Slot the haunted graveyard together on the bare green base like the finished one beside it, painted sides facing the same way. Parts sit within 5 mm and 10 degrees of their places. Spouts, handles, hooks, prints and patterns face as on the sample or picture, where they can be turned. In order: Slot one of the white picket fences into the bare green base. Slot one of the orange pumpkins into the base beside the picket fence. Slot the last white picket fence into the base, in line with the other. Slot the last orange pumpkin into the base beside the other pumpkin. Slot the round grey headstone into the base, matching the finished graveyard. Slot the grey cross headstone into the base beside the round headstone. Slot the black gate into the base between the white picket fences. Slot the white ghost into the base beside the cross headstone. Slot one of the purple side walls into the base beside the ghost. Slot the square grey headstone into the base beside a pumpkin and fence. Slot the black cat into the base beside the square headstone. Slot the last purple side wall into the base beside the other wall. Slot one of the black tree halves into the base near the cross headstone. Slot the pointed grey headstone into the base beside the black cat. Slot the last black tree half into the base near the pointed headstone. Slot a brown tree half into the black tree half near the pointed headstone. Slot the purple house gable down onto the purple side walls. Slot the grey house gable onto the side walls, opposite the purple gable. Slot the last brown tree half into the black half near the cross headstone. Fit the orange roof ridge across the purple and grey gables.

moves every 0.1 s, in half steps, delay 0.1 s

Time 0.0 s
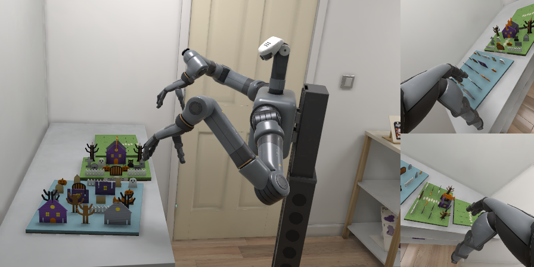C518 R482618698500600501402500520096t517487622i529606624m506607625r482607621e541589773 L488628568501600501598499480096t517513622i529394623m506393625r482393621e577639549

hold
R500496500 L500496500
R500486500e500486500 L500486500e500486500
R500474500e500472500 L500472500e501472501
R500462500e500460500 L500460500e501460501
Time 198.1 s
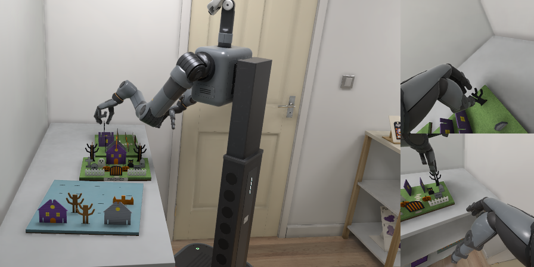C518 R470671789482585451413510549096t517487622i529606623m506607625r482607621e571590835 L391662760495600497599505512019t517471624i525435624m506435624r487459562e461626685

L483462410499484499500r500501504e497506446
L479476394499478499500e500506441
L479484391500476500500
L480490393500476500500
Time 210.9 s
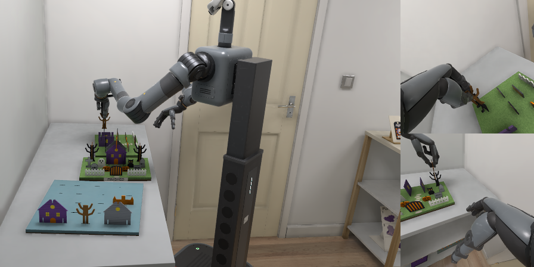C518 R470671789482585451413510549096t517487622i529606623m506607625r482607621e571590835 L392656761500600510523509403000t516460623i524447625m506446624r486457556e449616661

L500516500
L500516500
L500518500
L501518499
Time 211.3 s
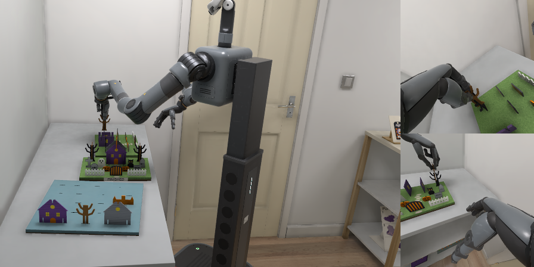C518 R470671789482585451413510549096t517487622i529606623m506607625r482607621e571590835 L392659761500600510523509403000t516460623i524447625m506446624r486457556e449616662

L500516497
L500516497
hold
hold
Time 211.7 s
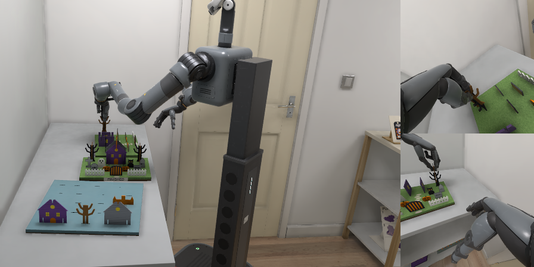C518 R470671789482585451413510549096t517487622i529606623m506607625r482607621e571590835 L392660761500600510523509403000t516459623i524447625m506446624r486457556e449617662

hold
L501508499t503486495i499510496m500506497
L500510497t500501500i500501500m500501500
L500508497i500499500m500499500
Lt500501500i500499500m500498500
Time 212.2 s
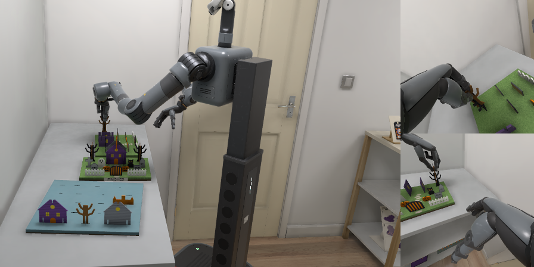C518 R470671789482585451413510549096t517487622i529606623m506607625r482607621e571590835 L392661761500600510523509403000t517461623i524445626m506446625r486457556e449617662

L500502500t500501500i500498500m500498500
L500496500t500502500i500498500m500497500
L500486500t500509500i501490499m500492500r500502504
L500476500t500510500m500491500r500503506
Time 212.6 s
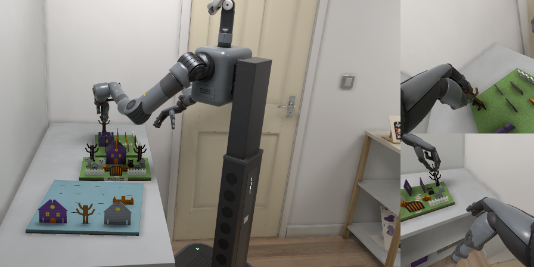C518 R470671789482585451413510549096t517487622i529606623m506607625r482607621e571590835 L392661761501600509523509403004t516463623i524443625m506442625r486457556e450617662

L500470500t500507500r500502508
L500470500m500497500
L499474507r500500504
L496480516r500500503
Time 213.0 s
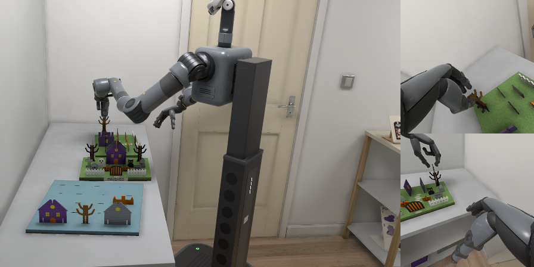C518 R470671789482585451413510549096t517487622i529606623m506607625r482607621e571590835 L392655761500600509523509403021t516471623i525434625m506434625r487460564e448615661

L494490520
L494500520
L494502511
hold
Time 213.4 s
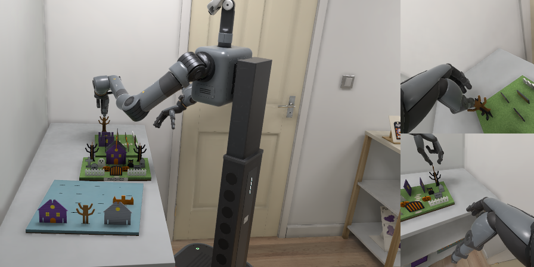C518 R470671789482585451413510549096t517487622i529606623m506607625r482607621e571590835 L391653765501600509523509403021t516472623i525434625m506434625r487460567e447614665

L500500500
hold
hold
L501504499
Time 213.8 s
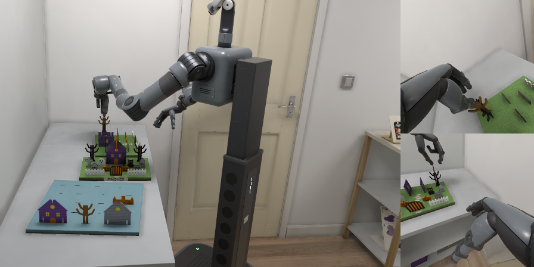C518 R470671789482585451413510549096t517487622i529606623m506607625r482607621e571590835 L391653765500600509523509403021t516472623i525434625m506434625r487460567e446614666

L501510499
L500512497
L499512499
L500510500
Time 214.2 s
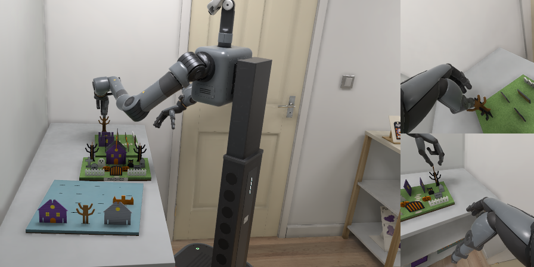C518 R470671789482585451413510549096t517487622i529606623m506607625r482607621e571590835 L391655765500600509523509403021t516472623i525434625m506434625r487460567e447615665

L501512501
L501516499t501501501
L501518499t501502501
L500518500
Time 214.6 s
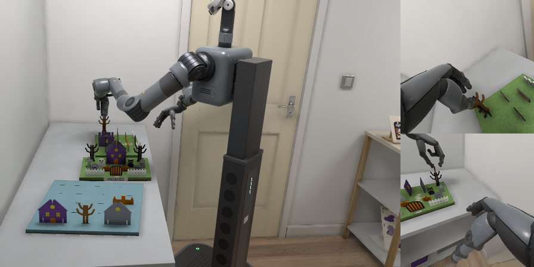C518 R470671789482585451413510549096t517487622i529606623m506607625r482607621e571590835 L391657765500600509523509403021t517472624i525434625m506434625r487460567e447615666

L499512501
L500512500
L501510499t499499500
L501510499
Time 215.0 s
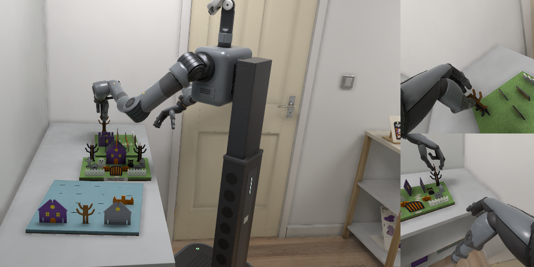C518 R470671789482585451413510549096t517487622i529606623m506607625r482607621e571590835 L391660765501600509523509403022t517473624i525434625m506434625r487460567e448616666

L500512500
L500512500
L500510500t500499499
L501512499
